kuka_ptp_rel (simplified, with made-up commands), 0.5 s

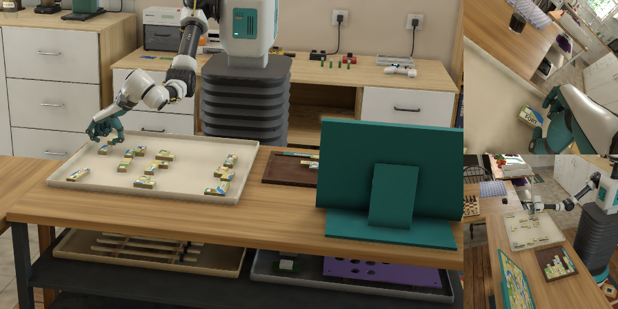R joints 46 2 60 -37 -99 83, 587 -359 27, 0 0 -100, 0 -100 0, 23, tips 16 20 106, 17 73 108, 6 44 74, -10 40 66, -21 39 59. Torso joints 282. Base. Camera 2382 314 708, -93 -14 -35, -17 99 3

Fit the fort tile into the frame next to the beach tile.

PTP_REL {A1 -0.64, A2 -0.07, A3 -1.95, A4 0.14, A5 2.05, A6 1.60}
GRIP(23.6)
